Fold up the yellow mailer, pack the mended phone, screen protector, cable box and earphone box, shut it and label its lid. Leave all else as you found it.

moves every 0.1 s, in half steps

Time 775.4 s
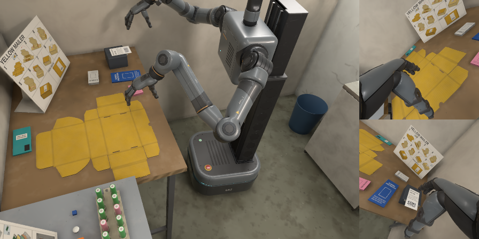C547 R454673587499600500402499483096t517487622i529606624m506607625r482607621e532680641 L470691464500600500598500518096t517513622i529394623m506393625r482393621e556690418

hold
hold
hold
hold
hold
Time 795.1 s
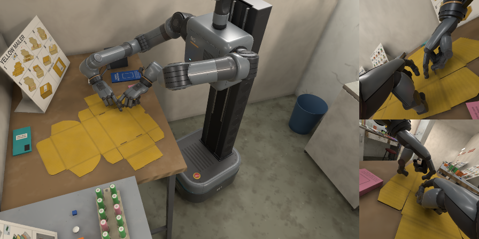C547 R429735495526596491551479417000t535577594i530610621m506540564r487538559e459698583 L450727487477596481565529570030t517485608i527422609m506456575r487460567e506645439

L535504514529478508500
Ri499487504 L535504514528478510500
L533510515529478508500
L529518514527478507500e510526482
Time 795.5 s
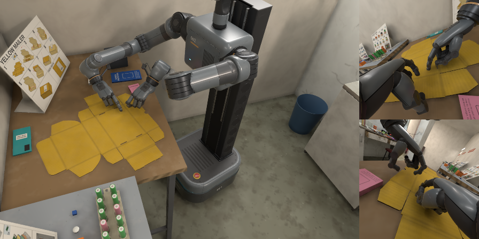C547 R429735495526596491551479417000t535577594i530610621m506540564r487538559e459698583 L458728490473596498551516585030t517485608i527422609m506456575r487460567e508651433

L520532509518486504500
L508540503
L491530495
L484518486
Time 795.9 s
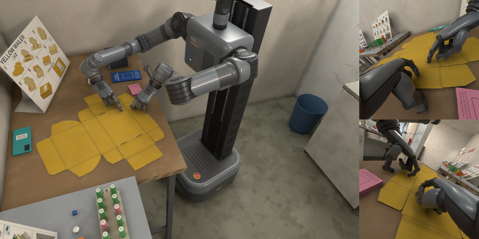C547 R429735495525596491551479417000t535577594i530610621m506540564r487538559e459698583 L461733492471596505545509589029t517485608i527422609m506456575r487460567e509655432

Ri499487503 L477518480
L479518482
L486518487
L491518489496498501500
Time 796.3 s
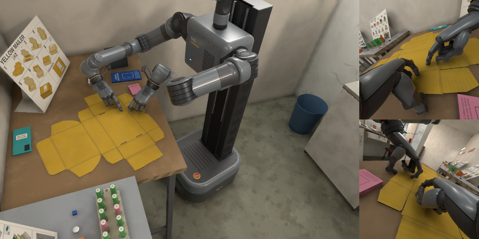C547 R429735495525596491551479417000t535577594i529610620m506540564r487538559e459698583 L458733491471596506546508589030t517486608i527422609m506456575r487460567e510655431

Ri499487504
hold
L491516490
L489508494493498502500
L489498496492498504500e490494518
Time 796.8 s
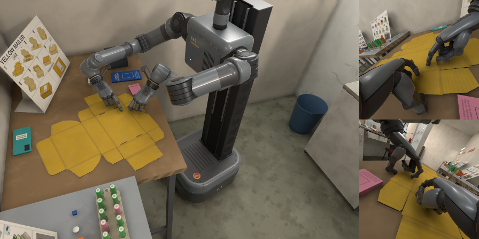C547 R429735495525596491551479417000t535577594i530610620m506540564r487538559e459698583 L458733491471596504545510589030t516486608i527422609m506456575r487460567e509655432

L489492496487496506500
L491490497483494507500
L492486499477494505500
L492486499474494502500t503498499
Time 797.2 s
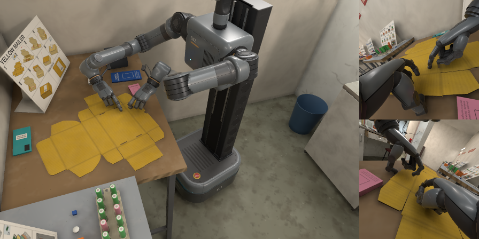C547 R429735495526596491551479417000t535577594i530610620m506540564r487538559e459698583 L458730491468594491542523588031t515487609i527422609m506456575r487460567e506654437

L490486499473494499500t504498499
Ri499486505 L490484499471494499500
L488484498470494496500t505497499
L486484497470494496500t505497498e486492546
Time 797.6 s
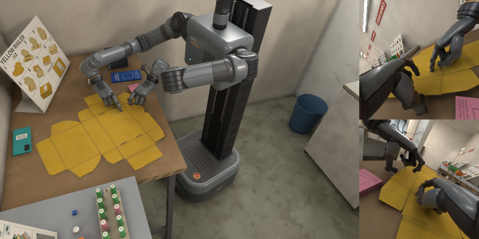C547 R429735495525596491551479417000t535577594i529610621m506540564r487538559e459698583 L458728491470592473540537584032t515487609i527422609m506456575r487460567e503654446

Ri499487504 L484482497471496492500e485482552
R501522503i499488504 L490484499472498488500t501499499e486470552
L494488500484500492500t498501501e491476533
hold
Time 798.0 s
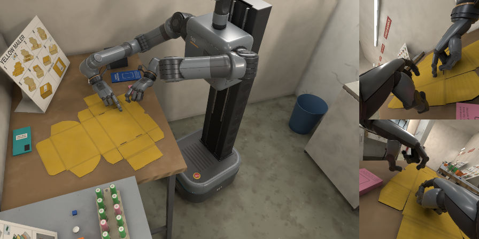C547 R428735495526596491551479417000t535577594i530611621m506540564r487538559e459698583 L456724490476587456541550576029t519484608i527422609m506456575r487460567e500649456

Ri499488504
Ri499489503 Lt499501500
Ri499489503 L500502500
L504506499513500500500
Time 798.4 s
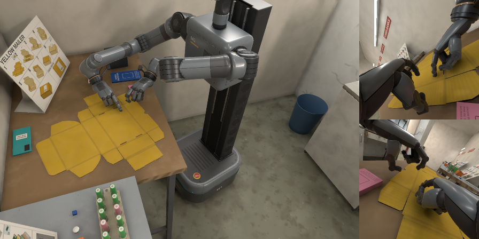C547 R428735495526596491551479417000t535577594i530611620m506540564r487538559e459698583 L456724490476587457541549577030t517486608i527422609m506456575r487460567e500649456

Ri499487504 L509512499525502502500
L510514497531504502500
Ri499486504 L509514499533504503500
L509516499533502503500
